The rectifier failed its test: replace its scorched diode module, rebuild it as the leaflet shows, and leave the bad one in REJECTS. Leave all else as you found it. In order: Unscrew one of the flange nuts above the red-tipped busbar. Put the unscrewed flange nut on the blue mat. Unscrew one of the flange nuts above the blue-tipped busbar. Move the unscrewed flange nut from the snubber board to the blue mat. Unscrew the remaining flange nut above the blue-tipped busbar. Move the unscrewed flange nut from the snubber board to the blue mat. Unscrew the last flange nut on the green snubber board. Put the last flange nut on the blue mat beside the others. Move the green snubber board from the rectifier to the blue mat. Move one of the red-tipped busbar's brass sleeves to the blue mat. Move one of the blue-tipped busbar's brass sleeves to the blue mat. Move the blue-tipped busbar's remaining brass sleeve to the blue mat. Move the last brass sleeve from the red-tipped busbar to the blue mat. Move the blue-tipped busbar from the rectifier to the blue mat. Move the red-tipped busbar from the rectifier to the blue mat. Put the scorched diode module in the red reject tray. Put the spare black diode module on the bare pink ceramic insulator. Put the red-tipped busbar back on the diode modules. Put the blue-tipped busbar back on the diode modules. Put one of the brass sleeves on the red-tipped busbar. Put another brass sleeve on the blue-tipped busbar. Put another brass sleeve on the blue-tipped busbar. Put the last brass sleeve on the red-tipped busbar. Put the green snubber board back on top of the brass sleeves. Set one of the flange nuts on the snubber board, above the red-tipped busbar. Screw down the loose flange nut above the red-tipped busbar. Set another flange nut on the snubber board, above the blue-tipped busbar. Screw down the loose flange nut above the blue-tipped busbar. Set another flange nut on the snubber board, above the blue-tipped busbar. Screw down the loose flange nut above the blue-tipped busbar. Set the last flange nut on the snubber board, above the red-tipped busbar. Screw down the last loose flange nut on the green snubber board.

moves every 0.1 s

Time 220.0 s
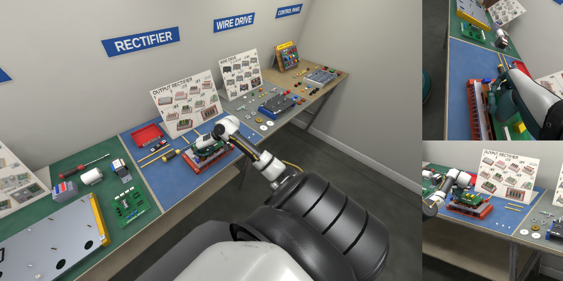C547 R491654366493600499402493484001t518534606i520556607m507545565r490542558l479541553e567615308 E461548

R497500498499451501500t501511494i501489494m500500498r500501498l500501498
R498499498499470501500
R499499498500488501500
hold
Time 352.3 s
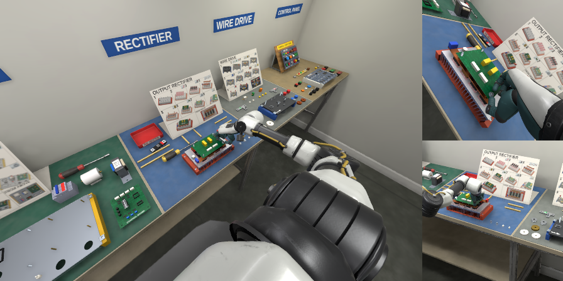C547 R517653387493600503412492546007t517532606i518563608m506544573r490540565l478539557e588594311 E461548

R499498499501533500500l501500502
R499499499501532500500
R499499499500535500500
R500499499500540500500l500500501
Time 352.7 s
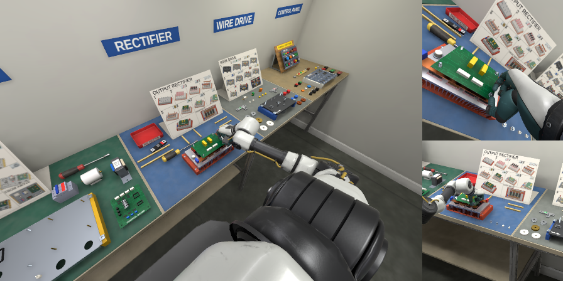C547 R517652387495600506443492582006t517532606i518562608m506544574r490540566l479539559e587603303 E461548

R500499499501545499500
R500500499500551499500
R499500498500557499500
R498501498500560499500
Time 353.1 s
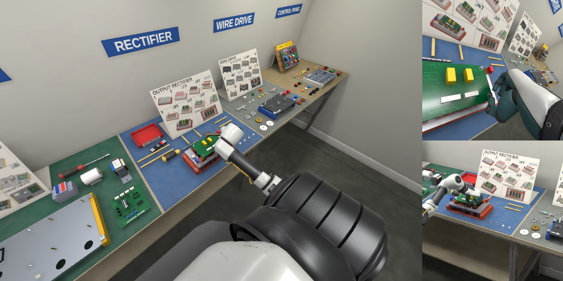C547 R518652387500600509511491599006t517532606i518562608m506544574r490540566l479539560e562623295 E461548

R497502497499559499500
R497502497499541499500
R498500498499517498500
hold
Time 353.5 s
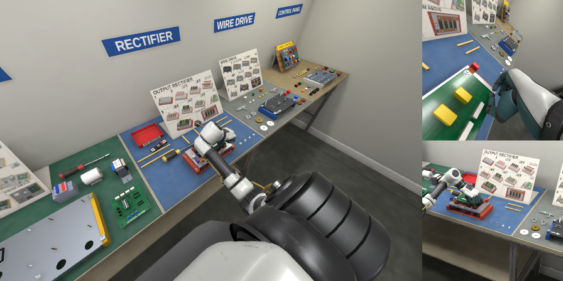C547 R519653386505600507563491577006t517532606i518562608m506544574r490540566l479539560e540628296 E461548

hold
R500499498500500500500
hold
Rt500505500i500495500
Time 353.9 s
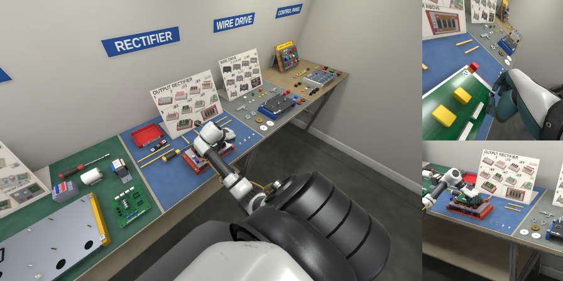C547 R518653386505600507563491577006t517532606i518562608m506544574r490540566l479539560e539628296 E461548

hold
R499498499i501495500
Rt501497500i501495500
Rt500498499i500499499
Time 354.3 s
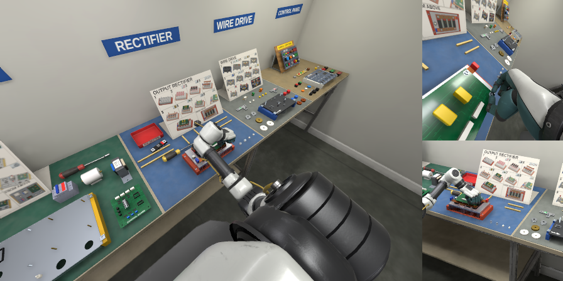C547 R518653386506600507563491577001t517535607i519557609m506544574r490540566l479539560e539628296 E461548

Rt501502498i501496497m500500499r500500499l500500499
R499499499500492500500t501504498m500500497r500500497l500500498
R500499500500470500500t501506498i501495498l501500497
R500499501500450500500i501494497m500500497r500500497
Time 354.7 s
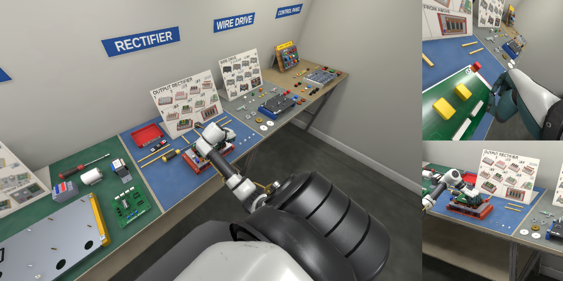C547 R519653386504600507548492587001t518534606i519557608m506544571r491540564l479539558e546628295 E461548

R500498501500441500500m500500497r500500497l500501498
R499498501500442501500t500503499i501496498r499501498
R498499500500446501500i500496498
R497499500500451501500
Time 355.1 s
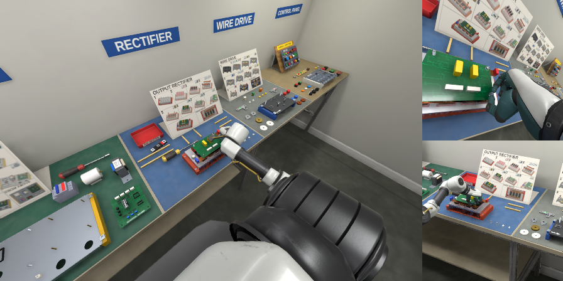C547 R518653387498600508470492595001t519535606i519557608m506544569r490541561l479540556e577614298 E461548

R497498499500458501500
R498498499500463501500
R498499499499466501500
R499499500499467500500
